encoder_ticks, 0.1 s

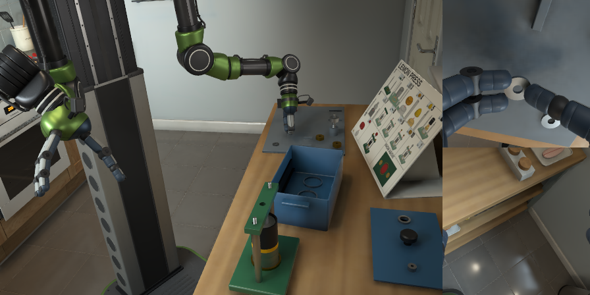R joints 33 -11 135 41 -105 53, 455 -355 333, 67 -24 -71, 1 -95 32, 126, tips 0 -75 146, 12 74 147, -12 74 147. L joints 66 -4 84 37 -97 65, 268 483 31, 1 0 -100, 68 -74 1, 11, tips 0 15 129, 12 -12 131, -12 -14 131. Torso joints 828. Base. Camera 1102 -579 707, -67 58 -47, 69 72 -9
2428,1922,3585,2517,851,2648,126,0,-75,146,12,74,147,-12,74,147,2803,2004,2998,2467,949,2785,11,0,15,129,12,-12,131,-12,-14,131,828,0,0,2048

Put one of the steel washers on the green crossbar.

2428,1922,3585,2517,851,2648,126,0,-75,146,12,74,147,-12,74,147,2803,2004,3001,2468,946,2788,0,0,12,128,12,-9,129,-12,-10,129,828,0,0,2048
